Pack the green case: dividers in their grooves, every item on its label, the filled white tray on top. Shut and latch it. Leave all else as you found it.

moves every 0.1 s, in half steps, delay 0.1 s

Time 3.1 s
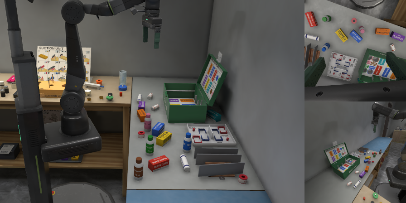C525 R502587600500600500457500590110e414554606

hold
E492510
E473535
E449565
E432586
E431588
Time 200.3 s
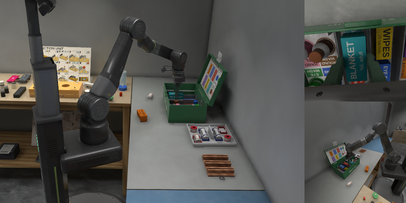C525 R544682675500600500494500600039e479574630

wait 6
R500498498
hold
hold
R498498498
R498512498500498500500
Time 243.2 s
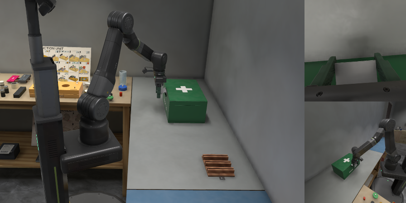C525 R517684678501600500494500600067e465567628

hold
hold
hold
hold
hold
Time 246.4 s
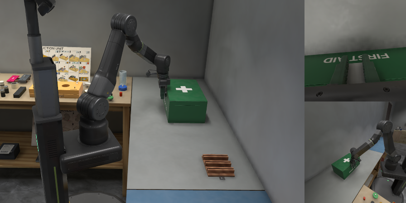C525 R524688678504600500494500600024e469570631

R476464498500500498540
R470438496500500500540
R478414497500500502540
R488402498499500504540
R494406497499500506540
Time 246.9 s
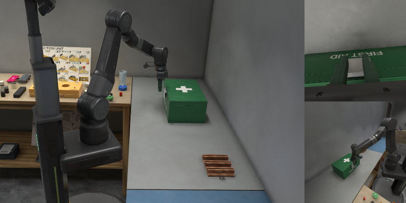C525 R519673678504600500494500600024e463565624

R496426497499500506540
R496450497499500504540
R498474498500500502527
hold
hold
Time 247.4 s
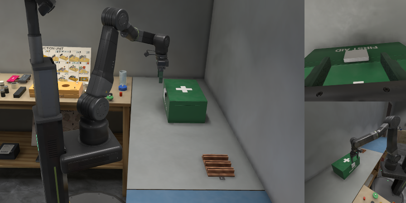C525 R519659678500600500494500600090e459562618

hold
hold
hold
hold
hold
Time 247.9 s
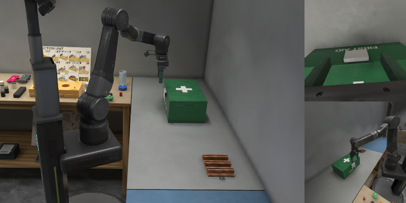C525 R519659678500600500494500600090e459562619

hold
hold
hold
hold
hold
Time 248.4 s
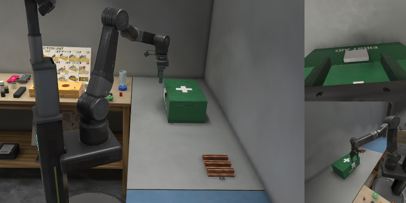C525 R519659678500600500494500600090e459562619

done
